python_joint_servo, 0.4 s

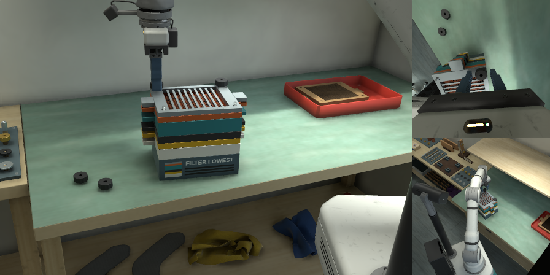R joints -59 37 76 0 68 140, 382 536 974, 0 0 -100, 99 15 0, 42. Torso joints 435. Camera -539 426 1302, 90 0 -45, 1 -100 3
arm.servo_j([-1.030, 0.638, 1.323, 0.003, 1.182, 2.447])
arm.gripper.move(0.042)
torso.move(0.435)

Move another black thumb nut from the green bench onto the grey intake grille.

arm.servo_j([-1.073, 0.622, 1.284, 0.004, 1.235, 2.291])
